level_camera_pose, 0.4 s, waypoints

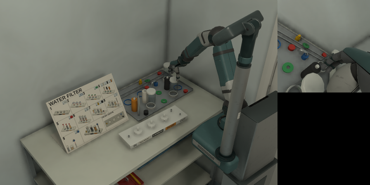R 210 1221 1768, 0 100 0, -38 0 92, 71, tips 15 4 125, 24 90 126, 6 90 125. Base. Camera 1378, -1 61 79, 100 1 0
R552805692500600500462500592071t500500500i500500500m500500500 B500500500

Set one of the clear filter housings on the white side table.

R552813692500600500462500592072
